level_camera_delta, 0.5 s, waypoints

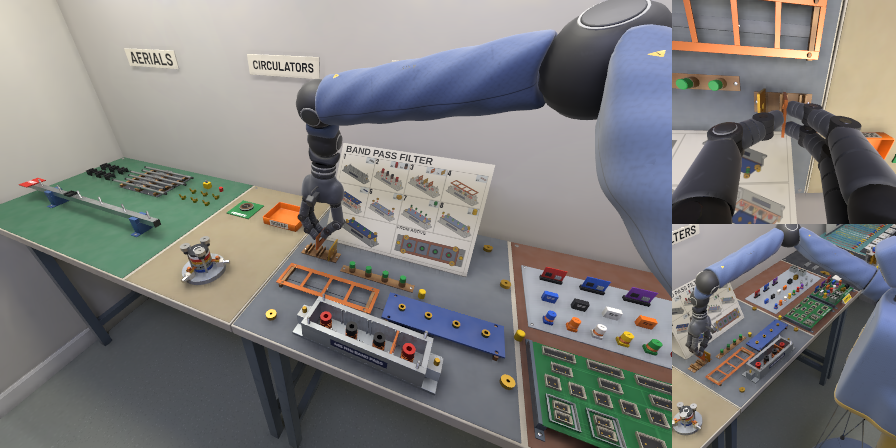R -42 489 671, -6 100 3, -91 -7 40, 0, tips 0 -11 176, 15 11 178, -15 10 178. Camera 576, 0 57 82, 100 0 0

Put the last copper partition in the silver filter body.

R517450411494501500500t500508497i500495498m500493497
